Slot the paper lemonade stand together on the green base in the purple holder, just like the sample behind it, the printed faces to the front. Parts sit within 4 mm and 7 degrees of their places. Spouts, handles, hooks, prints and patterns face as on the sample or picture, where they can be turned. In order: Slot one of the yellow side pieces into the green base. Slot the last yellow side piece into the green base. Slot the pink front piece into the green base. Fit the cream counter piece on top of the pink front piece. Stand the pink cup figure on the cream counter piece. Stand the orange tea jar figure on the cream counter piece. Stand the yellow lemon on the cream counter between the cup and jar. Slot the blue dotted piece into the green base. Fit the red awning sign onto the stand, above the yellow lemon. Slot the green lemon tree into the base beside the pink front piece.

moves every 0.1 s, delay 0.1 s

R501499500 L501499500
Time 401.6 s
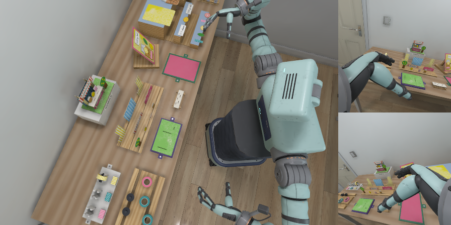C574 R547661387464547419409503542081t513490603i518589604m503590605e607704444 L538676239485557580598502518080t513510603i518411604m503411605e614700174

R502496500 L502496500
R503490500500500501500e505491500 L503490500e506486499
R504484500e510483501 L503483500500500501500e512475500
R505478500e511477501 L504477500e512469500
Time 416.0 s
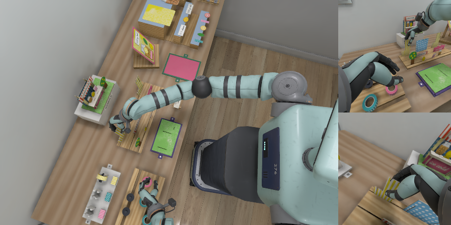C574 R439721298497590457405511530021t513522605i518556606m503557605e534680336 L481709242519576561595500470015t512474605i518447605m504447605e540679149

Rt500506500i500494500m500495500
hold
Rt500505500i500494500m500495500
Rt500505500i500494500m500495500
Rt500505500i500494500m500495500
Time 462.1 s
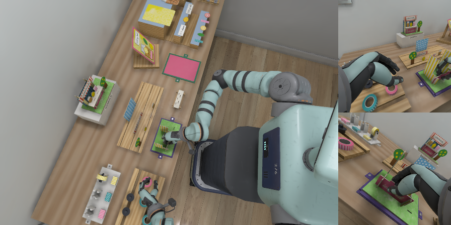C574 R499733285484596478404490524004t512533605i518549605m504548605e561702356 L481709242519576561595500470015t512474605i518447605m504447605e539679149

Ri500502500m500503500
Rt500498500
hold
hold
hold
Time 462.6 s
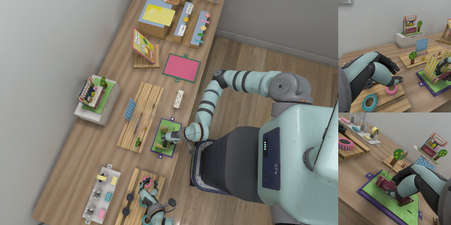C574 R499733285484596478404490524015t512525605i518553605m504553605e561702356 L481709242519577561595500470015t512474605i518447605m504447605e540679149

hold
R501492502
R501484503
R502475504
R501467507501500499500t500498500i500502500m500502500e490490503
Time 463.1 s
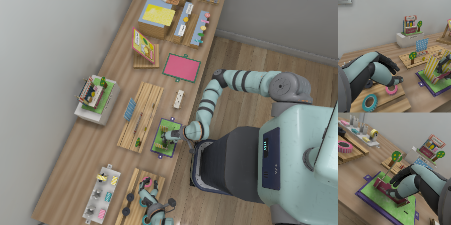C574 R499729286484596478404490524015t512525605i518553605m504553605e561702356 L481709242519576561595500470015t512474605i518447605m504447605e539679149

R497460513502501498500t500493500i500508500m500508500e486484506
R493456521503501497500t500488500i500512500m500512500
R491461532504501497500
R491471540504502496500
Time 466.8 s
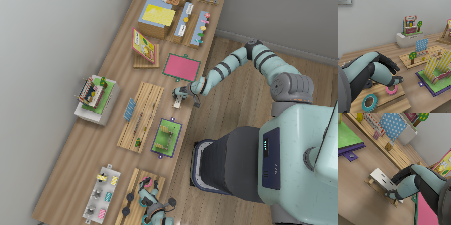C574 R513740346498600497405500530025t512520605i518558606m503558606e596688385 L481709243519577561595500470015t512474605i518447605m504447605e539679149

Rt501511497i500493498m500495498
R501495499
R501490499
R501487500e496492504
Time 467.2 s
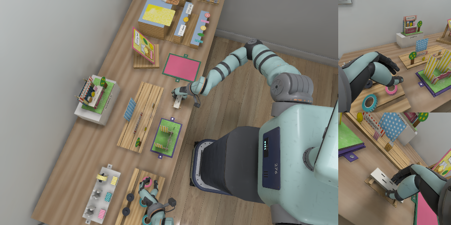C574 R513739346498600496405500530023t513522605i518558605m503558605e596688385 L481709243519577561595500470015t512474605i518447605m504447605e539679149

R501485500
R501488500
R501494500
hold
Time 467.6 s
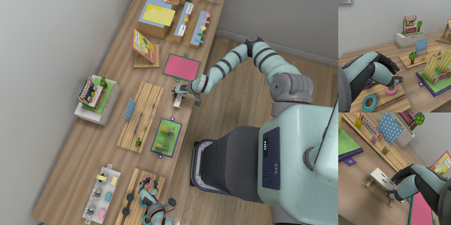C574 R513734346498600497405500530023t513521605i518558605m503558605e595685387 L481709243519577561595500470015t512474605i518447605m504447605e539679149

hold
R495497498
R489494495
R479491490
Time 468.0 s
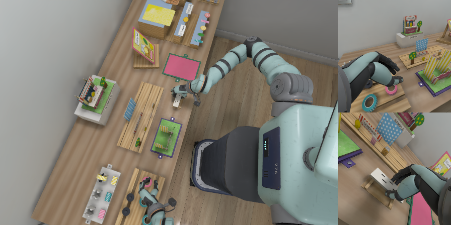C574 R511733346498600497405500530023t513521605i518558605m503558605e594685387 L481709243519577561595500470015t512474605i518447605m504447605e539679149

R470488485
R464485481
R461482478
R463480474
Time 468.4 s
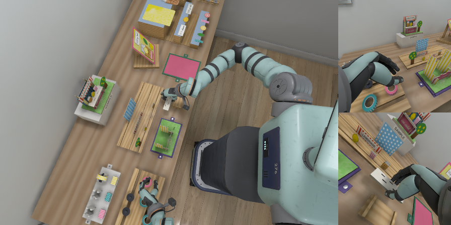C574 R497728339499600497405500530023t513521605i518558605m503558605e581688382 L481709243519577561595500470015t512474605i518447605m504447605e539679149

R466478471
R472475468500500502500
R479474465501500503500
R488472461501500504500
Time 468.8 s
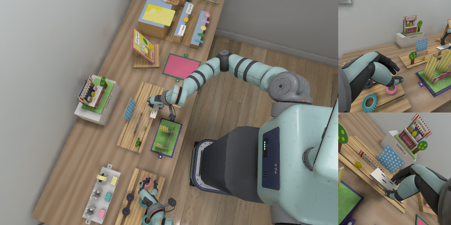C574 R482719326498600497405499530023t513521605i518558605m503558605e562689371 L481709242519577561595500470015t512474605i518447605m504447605e539679149

R498473459501499505500
R508475458501499505500e480499478
R516477459501500506500
R524481461502500506500
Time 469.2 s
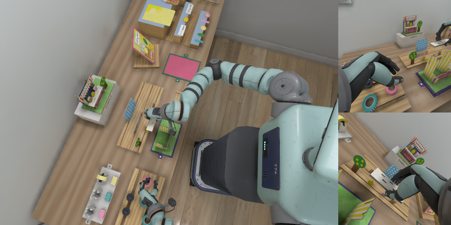C574 R482708308491600499405491529023t513521605i518558605m503558605e551689361 L481709242519577561595500470015t512474605i518447605m504447605e540679149

R530487463502500506500
R534497467501499506500
R535507472501499505500e507521480
R529521482502500505500e510516492
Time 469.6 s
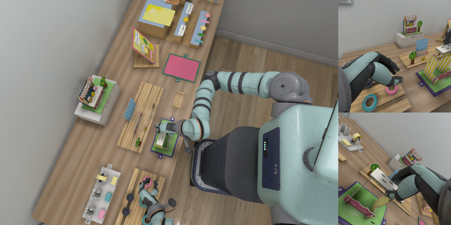C574 R495705292481598501406482528023t513521605i518558605m503558605e549695350 L481709242519576562595500470015t512474605i518447605m504447605e540679149

R521533492502500505500e512509505
R509538500501500503500e509500513
R499536504501500502500e503494515
R496526505500499502500
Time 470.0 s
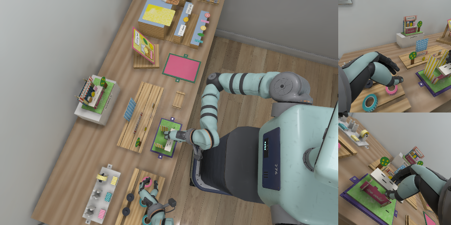C574 R501719288475597504407475528023t513521605i518558605m503558605e554699350 L481709242519576561595500470015t512474605i518447605m504447605e539679149

R496515504
R498506502500500501500
hold
hold
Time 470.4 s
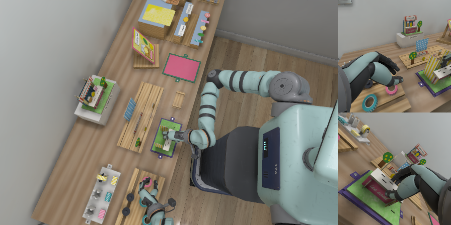C574 R500726290473596504408473528023t513521605i518558605m503558605e554698353 L481709242519577561595500470015t512474605i518447605m504447605e539679149

R501500500
R501502500
R501502500
R501501500
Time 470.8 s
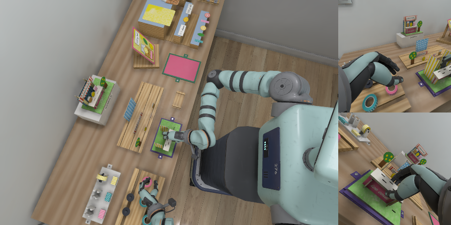C574 R500727289473596504408473528023t513521605i518558605m503558605e554698353 L481709242519577561595500470015t512474605i518447605m504447605e540679149

R501500501
R500499501t500510498
R500499501
R500499501500500499500
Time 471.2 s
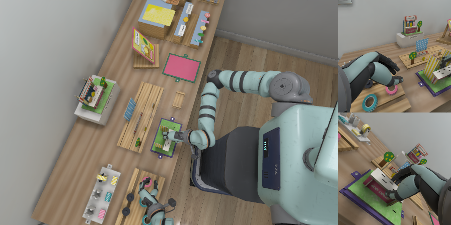C574 R499727289473596504408473528023t513521605i518557605m503558605e554698353 L481709242519576561595500470015t512474605i518447605m504447605e540679149

R500500502
R500500502499500498500
R500500500499500496500
R500500499499500495500
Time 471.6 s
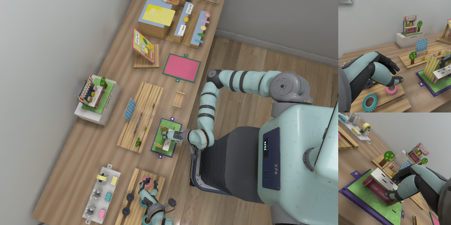C574 R499727290475597503407476528023t513521605i518557605m503558605e554697354 L481709242519576562595500470015t512474605i518447605m504447605e540679149

R500500500498500494500
R500500502498500493500
R500501501498500492500
R499501500497500491500e495495500
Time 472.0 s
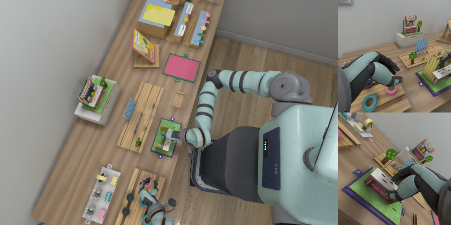C574 R499727290485599501405485528023t512521605i518557605m503558605e553697353 L481709242519576561595500470015t512474605i518447605m504447605e539679149

R500502501497500491500
R500503501497500493500
R500502501498500496500
R501502501499500498500
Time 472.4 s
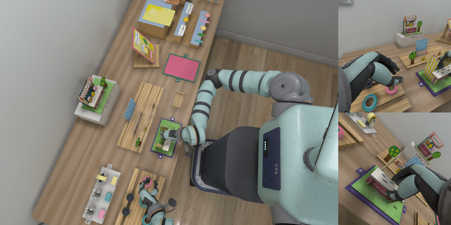C574 R499727290496600497404497529023t512521605i518557605m503558605e552695353 L481709242519577561595500470015t512474605i518447605m504447605e539679149

hold
hold
R502499500500500501500
R502496500501500503500
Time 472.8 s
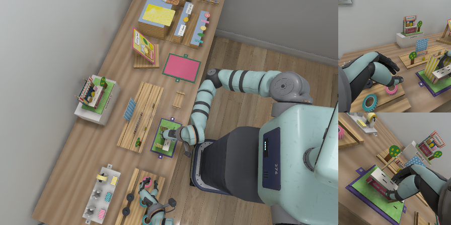C574 R499727290497600496404498529023t512521605i518557605m503558605e552695353 L481709242519576561595500470015t512474605i518447605m504447605e539679149

R503496500502501507500
R504497499503501511500
R505498499504501512500
R505499500504501512500
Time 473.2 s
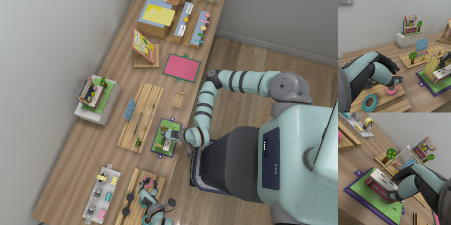C574 R499726289487599499405488529024t512521605i518557605m503558605e553697353 L481709242519576561595500470015t512474605i518447605m504447605e539679149

R503499500503501510500
R502500500502500506500e499499500
R501500500502500503500
hold
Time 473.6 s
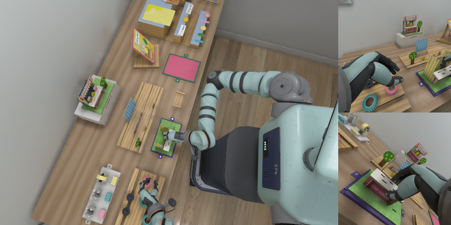C574 R500727289473596504408473529024t512521605i518557605m503558605e554698352 L481709242519577561595500470015t512474605i518447605m504447605e539679149

hold
hold
R502498501498500500500
hold
R501499501499500499500t502510498
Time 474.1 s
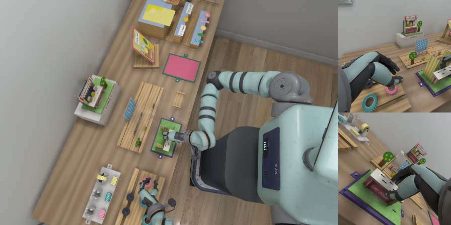C574 R500727289472596504408473529024t512521605i518557605m503558605e554698352 L481709242519576561595500470015t512474605i518447605m504447605e539679149

R500501501
hold
R500499501
R500499501
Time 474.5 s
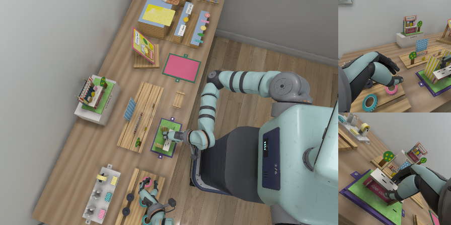C574 R500727289473596503408474530024t513521605i518557605m503557605e554698353 L481709242519576561595500470015t512474605i518447605m504447605e539679149

R499500501
hold
R501499501499500498500
R500500500499500496500
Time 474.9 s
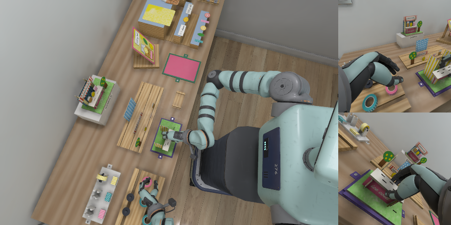C574 R499727290473596503408474530024t513521605i518557605m503557605e554698353 L481709242519576561595500470015t512474605i518447605m504447605e539679149

R500500499499500495500
R500500501498500494500
R500501502498500493500
R499501501498500492500
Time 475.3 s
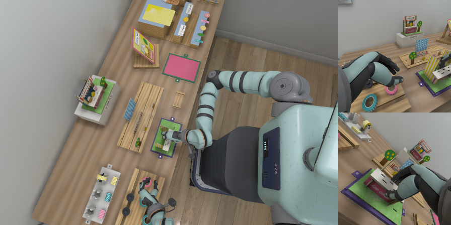C574 R499727289479598501407480530023t512521605i518557605m503557605e554698353 L481709242519577561595500470015t512474605i518447605m504447605e539679149

R499501500498500491500e495495499
R500502501497500492500
R500502501497500493500
R501502501498500495500
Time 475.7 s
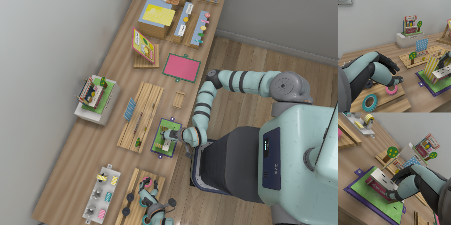C574 R499727290493600497405494530023t513521605i518557605m503557605e552696353 L481709242519577561595500470015t512474605i518447605m504447605e540679149

hold
hold
hold
R501499500500501501500
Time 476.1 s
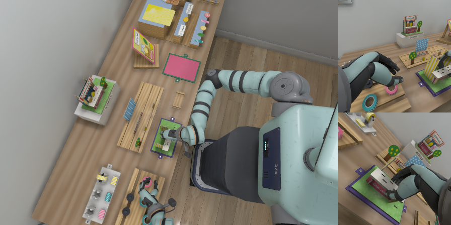C574 R499727290497600496405498530023t513521605i518557605m503557605e552696353 L481709242519576562595500470015t512474605i518447605m504447605e540679149

R502496500500500503500
R503496500502500507500
R504497500503500510500
R505499500504499512500
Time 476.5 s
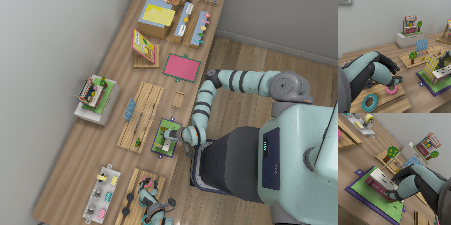C574 R499727290492600497405493531024t513521605i518557605m503557605e552696353 L481709242519576561595500470015t512474605i518447605m504447605e540679149

R504499500504499513500
R503499500503499510500
R502499500501499506500
R502499500500500503500t500511498i499493499m501497500
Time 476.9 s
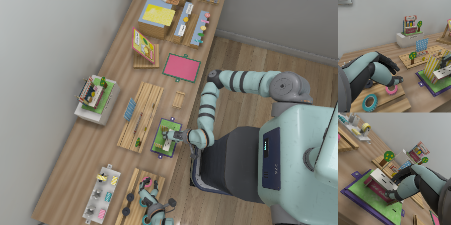C574 R500726289475597502407475529024t513521605i518557605m503557605e554698353 L481709242519577561595500470015t512474605i518447605m504447605e540679149

hold
hold
hold
R501499500501500500500
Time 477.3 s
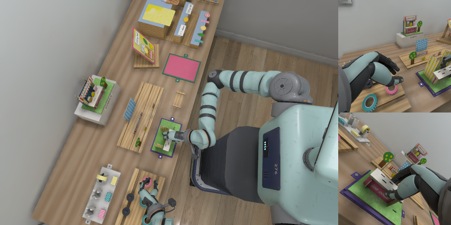C574 R500727289472596502408473529024t513521605i517557606m504558606e555698354 L481709242519576561595500470015t512474605i518447605m504447605e540679149

hold
hold
R501500501
hold
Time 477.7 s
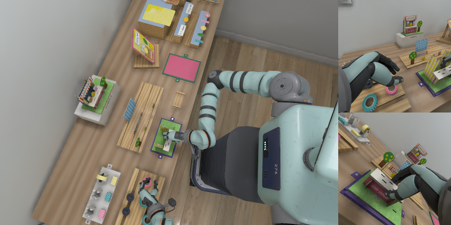C574 R500727289472596503408472528024t513521605i517557606m504558606e555698353 L481709242519576561595500470015t512474605i518447605m504447605e540679149

R500500501
Re496496501
R499499502
R500499502
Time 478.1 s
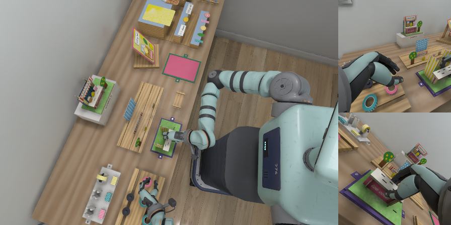C574 R499727289472596503408472528024t513521605i517557606m504558606e554698353 L481709242519576561595500470015t512474605i518447605m504447605e540679149

R501499502500500498500
R501500500499500496500
R500500499499500495500
R500500501499500494500
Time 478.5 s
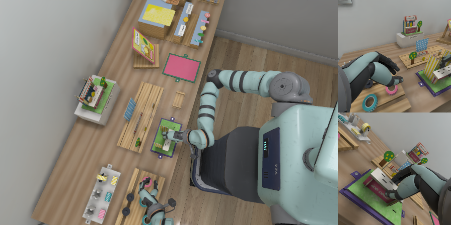C574 R499727290475597503407475528023t513521605i517557606m504558606e554697353 L481709242519576562595500470015t512474605i518447605m504447605e539679149

R500500502498500493500
R499500501498500492500
R499500500497500492500
R500501501497500492500
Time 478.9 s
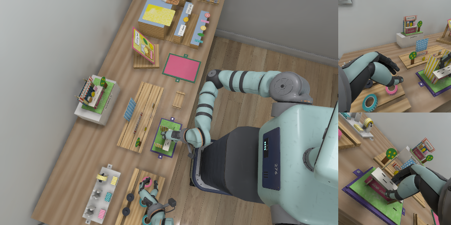C574 R499728290486599500405486529024t512521605i517557606m504558606e553697353 L481709242519576561595500470015t512474605i518447605m504447605e540679149

R500501501497500493500
R500500501498500496500
hold
Rt502510497i500493498m499495498
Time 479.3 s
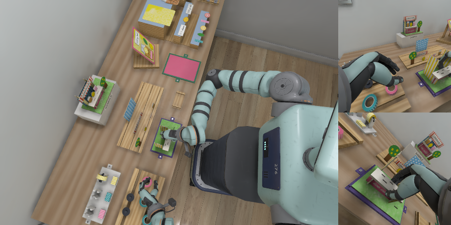C574 R499728290495600496404497529024t512522605i517557606m504558606e552696353 L481709242519577561595500470015t512474605i518447605m504447605e540679149

hold
hold
hold
hold
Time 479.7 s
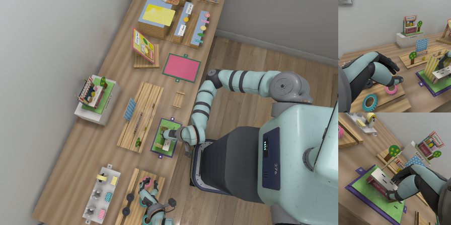C574 R499728290495600496404497529023t513521605i517557605m503557606e552696353 L481709242519576561595500470015t512474605i518447605m504447605e540679149

hold
R501499500
R501499500501500499500
hold
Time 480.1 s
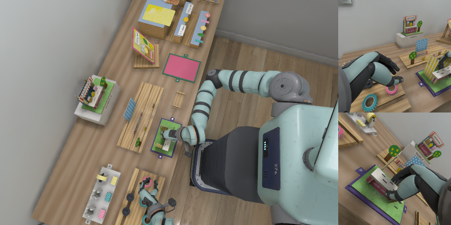C574 R499728290495600496404497529023t513521605i517557605m503557606e552696353 L481709242519577561595500470015t512474605i518447605m504447605e540679149

R501499500501500500500
hold
R501500500501500500500
hold
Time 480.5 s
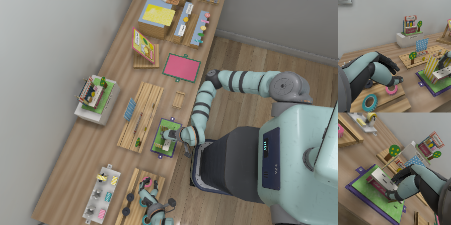C574 R499728290496600498404497529023t513521604i517557605m503557606e552696352 L481709242519577561595500470015t512474605i518447605m504447605e540679149

R501499500501500500500
hold
R501500500501500500500
hold
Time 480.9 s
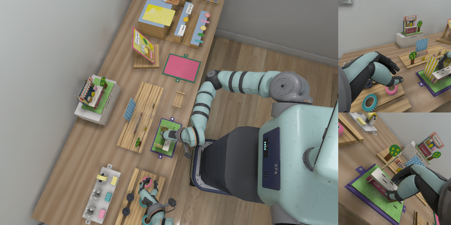C574 R499728290496600499404497529023t513521604i517557605m503557605e552696352 L481709242519577561595500470015t512474605i518447605m504447605e540679149

R501500500501500499500
hold
hold
R501499501t501508499i500495499m500497499
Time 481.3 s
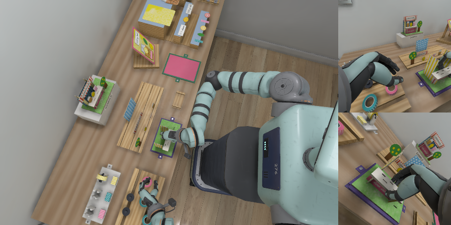C574 R499729290497600501404497529023t513521604i517557605m503557605e551696351 L481709242519576561595500470015t512474605i518447605m504447605e540679149

Rt500503500i500498500m500499500
Rt500499500i500501500m500501500
Rt500499500i500501500m500502500
Rt500498500i500502500m500502500
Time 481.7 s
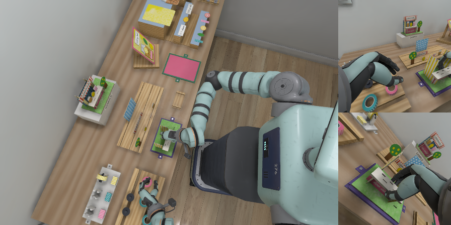C574 R499729290497600501404497529026t513519605i518558606m503558606e551696351 L481709242519576561595500470015t512474605i518447605m504447605e540679149

Rt500498500i500503500m500503500
Rt500495500i500506500m500506500
Rm500505500
Ri500503500
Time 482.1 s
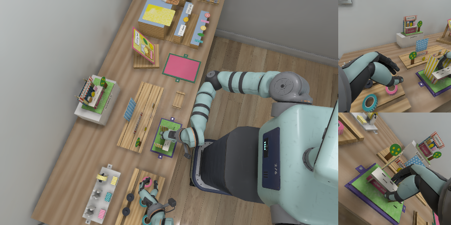C574 R499729290497600501404497529034t513516605i518562606m503563606e551696351 L481709242519576561595500470015t512474605i518447605m504447605e540679149

Rt500499500
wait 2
R501492500e496496500
R500484500t500504500i500496500m500496500e494494500 L501498501
R496473499497500501500t500506500i500494500m500494500e492492500 L501496506
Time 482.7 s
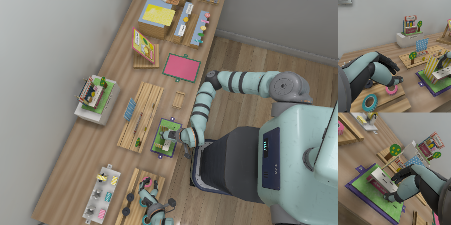C574 R499728290497600501404497529037t513514605i518564606m503565606e551696351 L481709242519576561595500470015t512474605i518447605m504447605e540679149

R491463498494500502500t500506500i500494500m500494500e490488500 L500493513
R481462502492500502500t500503499i500498499m500498499 L499490524
R474467510489500503500t500507499i500495499m500497499 L498487536499500501500
R474476526487500504500t500502500i500498500m500499500 L497488545499500502500
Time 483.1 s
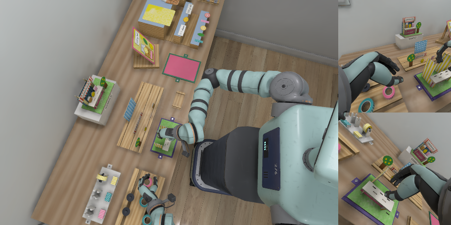C574 R494714289495600493404498529026t513520605i518558605m503559606e547691352 L481707248519576562595500470015t512474605i518447605m504447605e536680153

R480484541486500504500t500505499i500496499m500497499 L497491550499500503500
R491491551485500504500t501506498i500495499m500497499 L497497551
R502496554485500505500t500499500i500501500m500499500 L497503550499500503500
R514499552485500505500 L498508549499500503500
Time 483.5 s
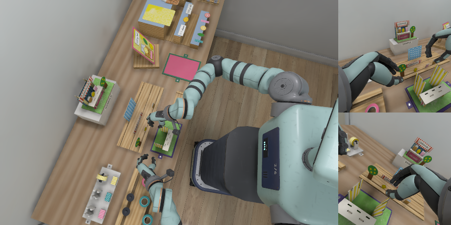C574 R484707304490596472404499529017t513525604i518554604m503556604e555687367 L479704269517578560595502470015t512475605i518447605m504447605e525684169

R523501547485500504500 L498513547500500503500
R531503542485500504500 L497518545500499503500
R537504536486500504500 L497522544499499503500
R540504527488500503500 L497525542499500503500
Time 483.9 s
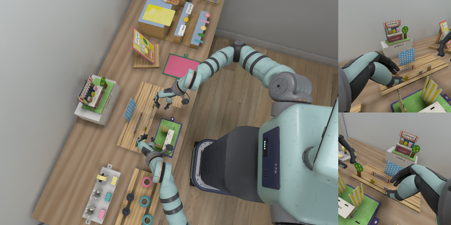C574 R493707325484586452404499530021t513523604i518556605m503556605e581686383 L477710290514579559595505470015t512475605i518447605m504447605e521690189

R538503520491500502500 L497528539499500503500
R528502512494500501500 L498528534
R518501505496500501500 L498526528500499502500
R508500501 L498520519
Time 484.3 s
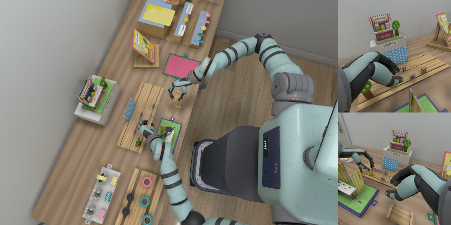C574 R507709335481578441405499530021t513523604i518556605m503556605e604681390 L476720307512581558595508469015t512475605i518447605m504446605e522694207

L498512511
L499505504
hold
hold
